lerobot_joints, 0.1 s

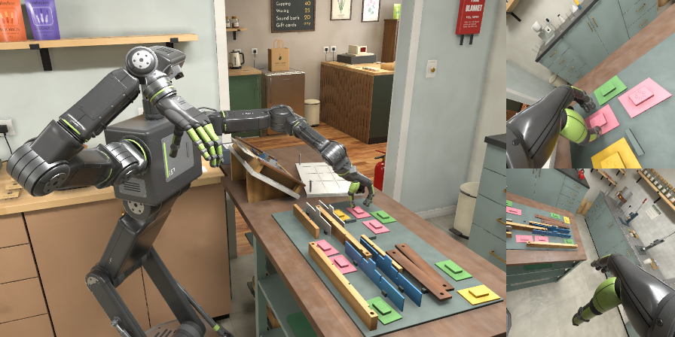R joints 141 69 -87 114 -79 102 -133, 360 -299 396, 0 1 -100, 100 0 0, 96, tips 15 -12 123, 21 106 124, 4 106 125, -13 107 122, -28 104 102. L joints 92 38 -106 75 56 -71 89, 637 306 48, 1 0 -100, -75 -66 -1, 36, tips 15 -21 124, 24 -72 125, 7 -72 125, -10 -40 66, -21 -39 60. Torso joints 450. Base. Camera 824 -1006 687, -39 85 -36, 91 41 -3
{"right_j1.pos": 140.6, "right_j2.pos": 68.7, "right_j3.pos": -86.9, "right_j4.pos": 113.7, "right_j5.pos": -78.7, "right_j6.pos": 102.2, "right_j7.pos": -133.4, "right_grip.pos": 100, "right_thumb_x.pos": 15.0, "right_thumb_y.pos": -12.0, "right_thumb_z.pos": 123.1, "right_index_x.pos": 21.1, "right_index_y.pos": 105.6, "right_index_z.pos": 124.2, "right_middle_x.pos": 3.9, "right_middle_y.pos": 106.3, "right_middle_z.pos": 125.3, "right_ring_x.pos": -12.5, "right_ring_y.pos": 106.7, "right_ring_z.pos": 121.6, "right_little_x.pos": -28.2, "right_little_y.pos": 104.4, "right_little_z.pos": 102.2, "left_j1.pos": 91.7, "left_j2.pos": 38.1, "left_j3.pos": -105.8, "left_j4.pos": 74.9, "left_j5.pos": 56.2, "left_j6.pos": -70.9, "left_j7.pos": 88.7, "left_grip.pos": 37, "left_thumb_x.pos": 15.0, "left_thumb_y.pos": -21.5, "left_thumb_z.pos": 124.5, "left_index_x.pos": 23.7, "left_index_y.pos": -72.2, "left_index_z.pos": 125.1, "left_middle_x.pos": 6.7, "left_middle_y.pos": -72.3, "left_middle_z.pos": 124.9, "left_ring_x.pos": -9.7, "left_ring_y.pos": -40.2, "left_ring_z.pos": 66.4, "left_little_x.pos": -21.2, "left_little_y.pos": -39.0, "left_little_z.pos": 59.6, "t1.pos": 450.3, "forward.pos": 0.0, "left.pos": 0.0, "turn_left.pos": 0.0}

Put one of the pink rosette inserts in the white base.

{"right_j1.pos": 140.6, "right_j2.pos": 68.7, "right_j3.pos": -86.9, "right_j4.pos": 113.7, "right_j5.pos": -78.7, "right_j6.pos": 102.2, "right_j7.pos": -133.4, "right_grip.pos": 100, "right_thumb_x.pos": 14.9, "right_thumb_y.pos": -12.0, "right_thumb_z.pos": 123.1, "right_index_x.pos": 21.1, "right_index_y.pos": 105.6, "right_index_z.pos": 124.3, "right_middle_x.pos": 3.9, "right_middle_y.pos": 106.3, "right_middle_z.pos": 125.3, "right_ring_x.pos": -12.6, "right_ring_y.pos": 106.7, "right_ring_z.pos": 121.6, "right_little_x.pos": -28.2, "right_little_y.pos": 104.3, "right_little_z.pos": 102.2, "left_j1.pos": 91.7, "left_j2.pos": 38.2, "left_j3.pos": -105.8, "left_j4.pos": 75.2, "left_j5.pos": 56.1, "left_j6.pos": -71.0, "left_j7.pos": 88.9, "left_grip.pos": 37, "left_thumb_x.pos": 15.1, "left_thumb_y.pos": -21.4, "left_thumb_z.pos": 123.7, "left_index_x.pos": 23.7, "left_index_y.pos": -72.2, "left_index_z.pos": 125.1, "left_middle_x.pos": 6.7, "left_middle_y.pos": -72.4, "left_middle_z.pos": 124.9, "left_ring_x.pos": -9.8, "left_ring_y.pos": -40.2, "left_ring_z.pos": 66.4, "left_little_x.pos": -21.0, "left_little_y.pos": -39.1, "left_little_z.pos": 59.6, "t1.pos": 450.3, "forward.pos": 0.1, "left.pos": -0.1, "turn_left.pos": 0.0}
